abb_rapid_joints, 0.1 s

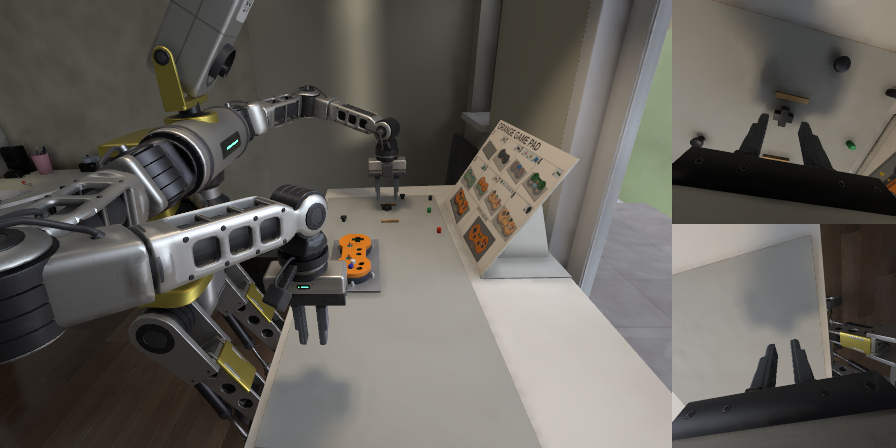R joints 114 84 -121 136 -94 83 -36, 291 -305 83, 0 0 -100, -100 5 0, 20. L joints 100 60 -113 95 -86 75 -60, 457 337 53, 0 0 -100, 100 -5 0, 42. Torso joints 382. Base. Camera 370 -725 470, -7 90 -43, 100 4 -7
T_ROB_R: MoveAbsJ [113.8,84.3,-120.8,136.2,-93.5,83.2,-35.9], vmax, fine, tool0;
T_ROB_R: g_MoveTo 19.8;
T_ROB_L: MoveAbsJ [99.8,60.3,-113.4,94.6,-86.1,74.8,-60.1], vmax, fine, tool0;
T_ROB_L: g_MoveTo 42.4;
Set_torso [382.1];
Set_base [0.0,0.0,0.0];

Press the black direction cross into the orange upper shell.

T_ROB_R: MoveAbsJ [113.7,85.1,-120.6,137.5,-93.9,83.6,-35.5], vmax, fine, tool0;
T_ROB_L: MoveAbsJ [100.1,62.2,-113.5,96.9,-86.8,75.0,-59.5], vmax, fine, tool0;
Set_base [5.7,0.0,-0.6];
